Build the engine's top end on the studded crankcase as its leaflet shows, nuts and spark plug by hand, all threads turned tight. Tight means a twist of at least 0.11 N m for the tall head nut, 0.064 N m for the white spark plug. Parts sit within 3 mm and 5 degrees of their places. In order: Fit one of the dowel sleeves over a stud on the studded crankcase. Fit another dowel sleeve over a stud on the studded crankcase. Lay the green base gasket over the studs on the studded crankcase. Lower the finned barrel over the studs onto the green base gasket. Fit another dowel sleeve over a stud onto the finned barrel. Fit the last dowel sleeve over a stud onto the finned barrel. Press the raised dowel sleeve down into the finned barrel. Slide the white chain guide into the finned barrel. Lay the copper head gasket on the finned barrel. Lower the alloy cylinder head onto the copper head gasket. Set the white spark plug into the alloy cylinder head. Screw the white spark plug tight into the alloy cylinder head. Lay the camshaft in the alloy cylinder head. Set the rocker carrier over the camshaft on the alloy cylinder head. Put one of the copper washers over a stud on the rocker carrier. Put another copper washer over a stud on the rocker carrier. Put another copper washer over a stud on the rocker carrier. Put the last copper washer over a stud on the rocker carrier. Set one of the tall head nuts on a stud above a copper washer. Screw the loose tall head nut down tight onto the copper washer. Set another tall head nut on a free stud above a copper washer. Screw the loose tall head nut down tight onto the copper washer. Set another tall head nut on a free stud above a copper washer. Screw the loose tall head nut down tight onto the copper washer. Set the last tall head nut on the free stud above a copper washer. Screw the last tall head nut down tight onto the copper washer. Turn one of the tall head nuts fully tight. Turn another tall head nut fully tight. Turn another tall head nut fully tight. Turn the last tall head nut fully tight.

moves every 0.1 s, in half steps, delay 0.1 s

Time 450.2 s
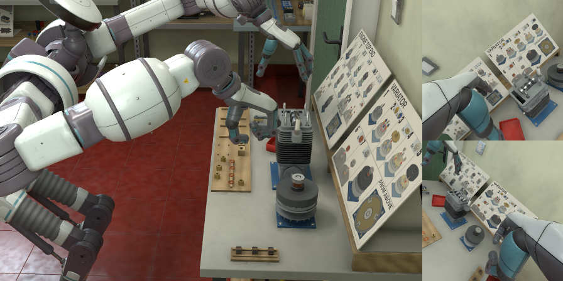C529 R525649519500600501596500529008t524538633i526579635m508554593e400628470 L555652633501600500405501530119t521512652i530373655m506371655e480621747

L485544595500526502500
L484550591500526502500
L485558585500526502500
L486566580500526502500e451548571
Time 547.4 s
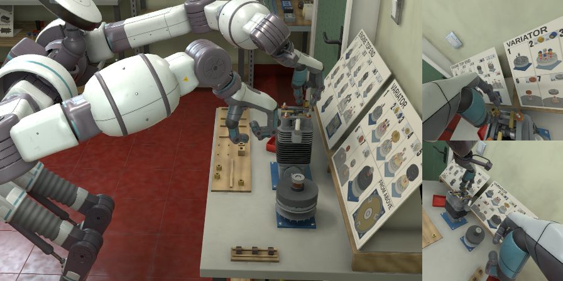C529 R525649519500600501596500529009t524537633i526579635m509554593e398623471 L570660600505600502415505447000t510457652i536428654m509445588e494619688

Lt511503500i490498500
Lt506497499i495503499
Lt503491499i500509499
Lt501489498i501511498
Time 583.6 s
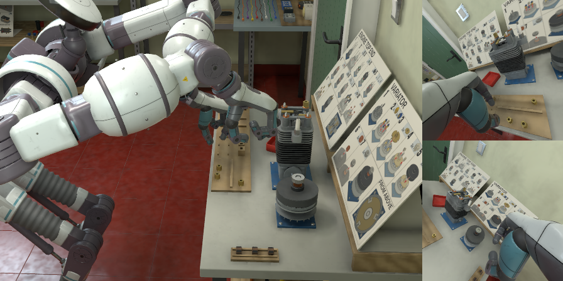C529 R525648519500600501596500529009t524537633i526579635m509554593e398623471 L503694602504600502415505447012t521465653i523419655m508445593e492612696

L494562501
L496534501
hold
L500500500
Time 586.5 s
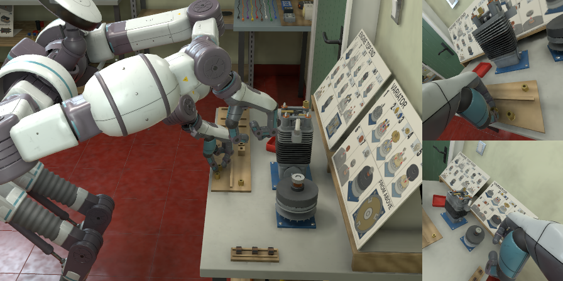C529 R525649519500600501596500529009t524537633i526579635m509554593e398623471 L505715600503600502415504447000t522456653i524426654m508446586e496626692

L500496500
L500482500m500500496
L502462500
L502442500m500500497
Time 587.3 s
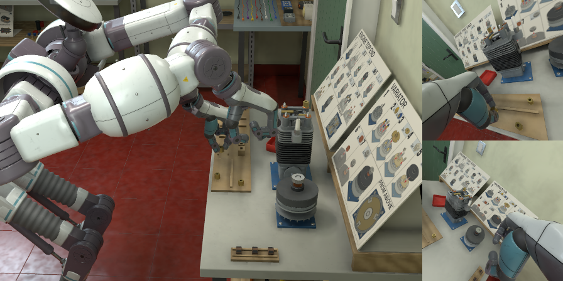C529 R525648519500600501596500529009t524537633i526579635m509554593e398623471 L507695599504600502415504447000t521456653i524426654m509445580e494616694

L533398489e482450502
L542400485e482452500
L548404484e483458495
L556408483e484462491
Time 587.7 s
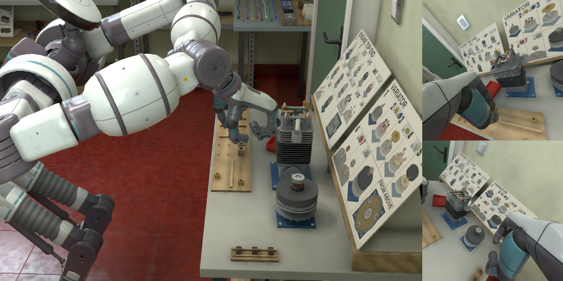C529 R525649519499600501596500529009t524537633i526579635m509554593e398623471 L515673597503600502415504447000t521456653i524426654m509445579e490605695

L563414481e487470484
L571422477500500498500e489476476
L578432474e492482469
L586444472e494488460
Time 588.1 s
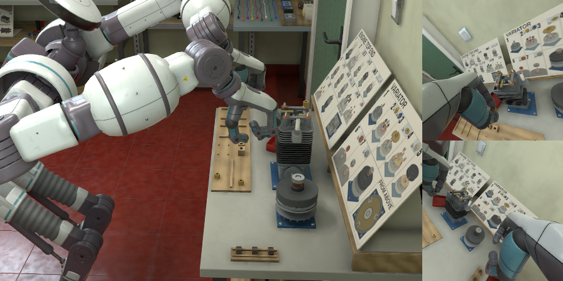C529 R525648519500600500596500529009t524537633i526579635m509554593e398623471 L532653592503600502415504447000t521456653i524426654m509445579e486598689

L590460472e497498456
L584492473e503514456
L573520477e509526463
L550540486e510526478
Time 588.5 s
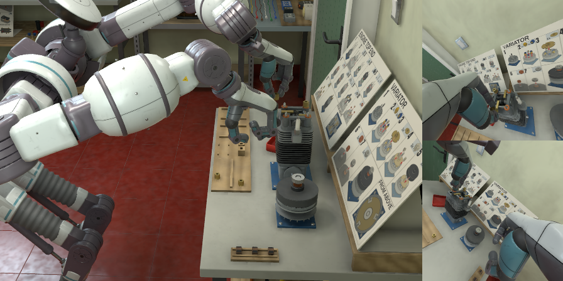C529 R525649519500600501596500529009t524537633i526579635m509554593e398623471 L548649587503600502415503447000t521456653i524426654m509445579e486598682

L527540492
L510528498
hold
hold
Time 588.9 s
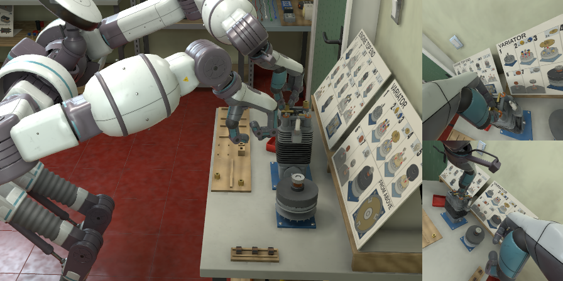C529 R525649519499600501596500529009t524537633i526579635m509554593e398623471 L553656585503600502415504447000t521456653i524426654m509445579e488603678

hold
hold
L502502500
L502504498
L502506498500500498500
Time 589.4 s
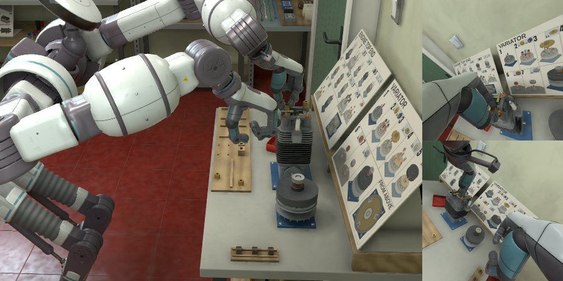C529 R525649519500600501596500529009t524537633i526579635m509554593e398623471 L553656585504600502415505447000t521456653i524426654m509445579e488603678

L502508498
L500508500
L500510500
L500508500
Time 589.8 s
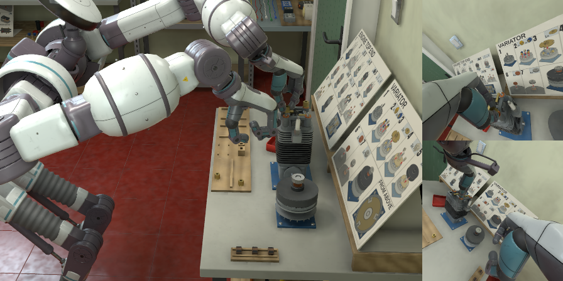C529 R525649519500600501596500529009t524537633i526579635m509554593e398623471 L553658585505600502415505447000t521456653i524426654m509445579e489604678

L500508500
L500500500
hold
hold
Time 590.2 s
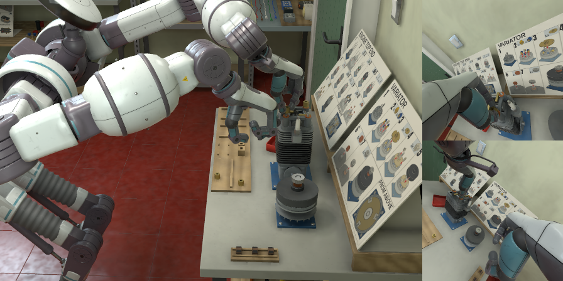C529 R525648519500600501596500529009t524537633i526579635m509554593e398623471 L553658585505600502415505447000t521456653i524426654m509445579e489604678

hold
hold
hold
L500498500500500502500
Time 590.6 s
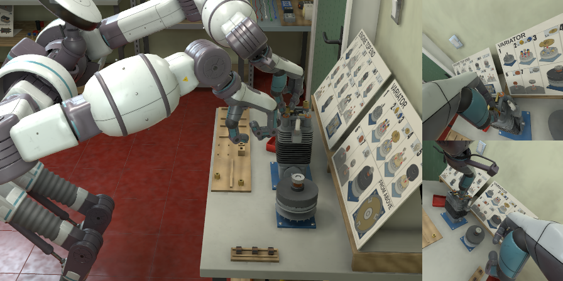C529 R525649519500600501596500529009t524537633i526579635m509554593e398623471 L554658585505600502415505447000t521456653i524426654m509445579e489604678

L500494502
L500494502500498502500
hold
hold
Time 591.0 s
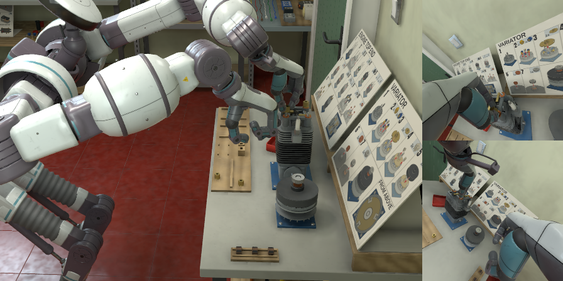C529 R525649519500600501596500529009t524537633i526579635m509554593e398623471 L554657585504600502415504447000t521456653i524426654m509445579e488604678

hold
L500502500
L500504500
L500504500
L500506500
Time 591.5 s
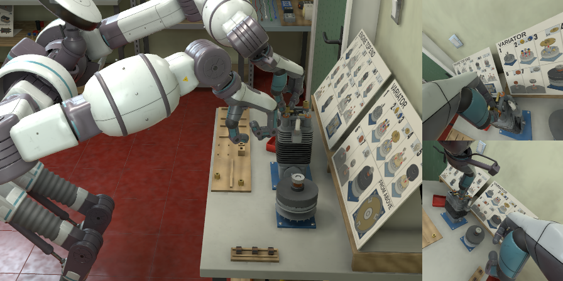C529 R525649519500600501596500529009t524537633i526579635m509554593e398623471 L553657585504600502416504447000t521456653i524426654m509445579e489604678

L500508500
L500508500500502498500
L500500500500500500500
hold
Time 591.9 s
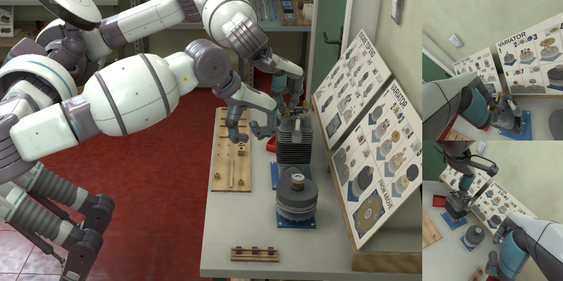C529 R525648519500600501596500529009t524537633i526579635m509554593e398623471 L553658585504600502415505447000t521456653i524426654m509445579e489605678

hold
hold
hold
Lt503490497m500499499
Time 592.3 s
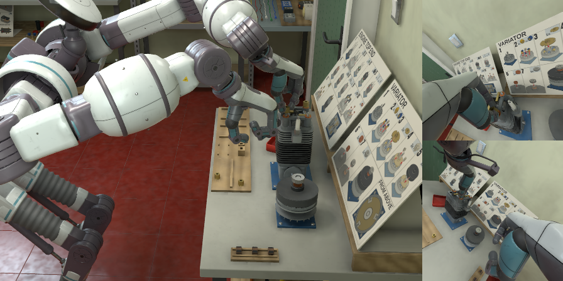C529 R525649519500600501596500529009t524537633i526579635m509554593e398623471 L553658585504600502416504447000t521456653i524426654m509445579e489605678

L502500500500502498500
L502496500
L498494500
L496494501
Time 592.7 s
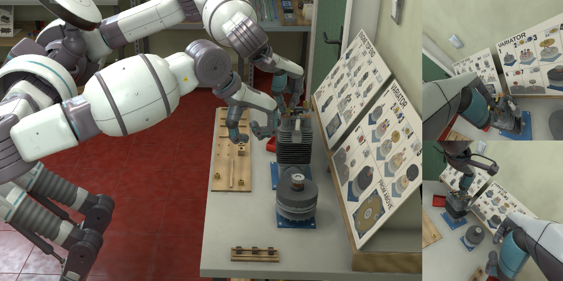C529 R525649519499600501596500529009t524537633i526579635m509554593e398623471 L554657585505600502415505447001t522456653i524426654m509444579e489605678

L496498501
hold
hold
L500500500
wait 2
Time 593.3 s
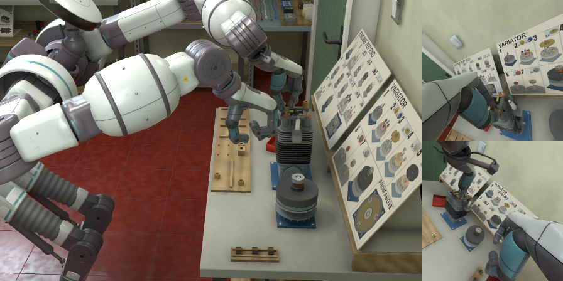C529 R525649519500600501596500529009t524537633i526579635m509554593e398623471 L553657585505600502415505447001t523456653i524426654m509444579e489604679

L500502500
L500506500
L500508500
L500506500t501490497
L498506500
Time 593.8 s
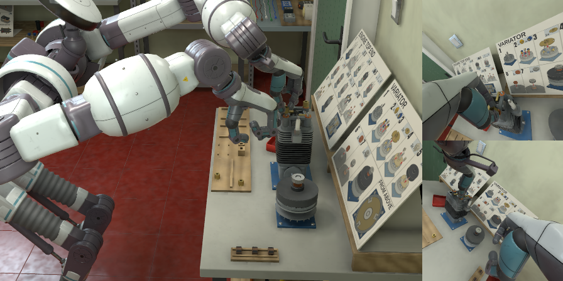C529 R525649519500600501596500529009t524537633i526579635m509554593e398623471 L553658585505600502415505447001t523456653i524426654m509444579e489605679

L498506500
L500508500
L500506500500500502500
L500500500500500500500
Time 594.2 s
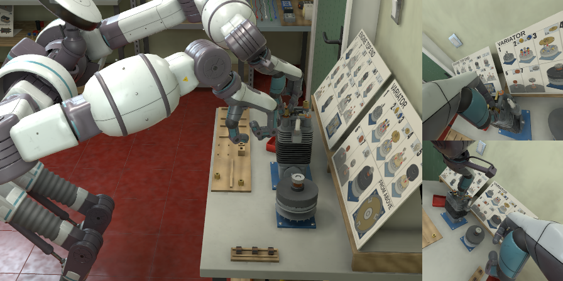C529 R525649519499600501596500529009t524537633i526579635m509554593e398623471 L553660585504600502415505447001t523456653i524426654m509444579e489606679

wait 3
Lt500490497i502511497
hold
hold
L500498500500500502500
hold
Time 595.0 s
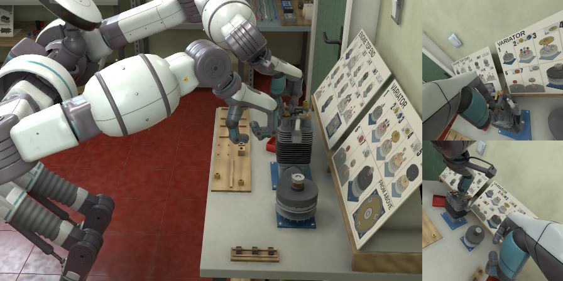C529 R525649519499600501596500529009t524537633i526579635m509554593e398623471 L553659585505600502415505447001t523456653i524426655m509444579e489606679

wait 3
Lt501495498i501505498m500500501
Lt500503500i500497500m500500502
Lt500505500i500495500m500500503
Lm500500503
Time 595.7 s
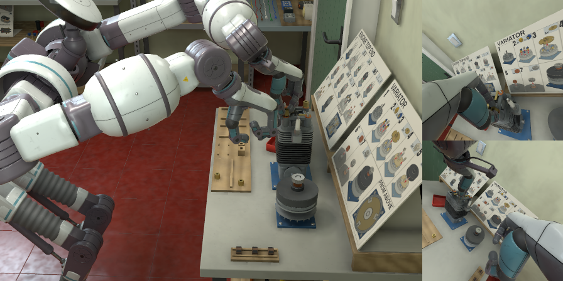C529 R525649519499600501596500529009t524537633i526579635m509554593e398623471 L553659585504600502415504447003t523457653i524425654m509444579e489606679

Li499498500m500500503
Lt501501500m500500503
hold
Lt501497500i500503500m500500502
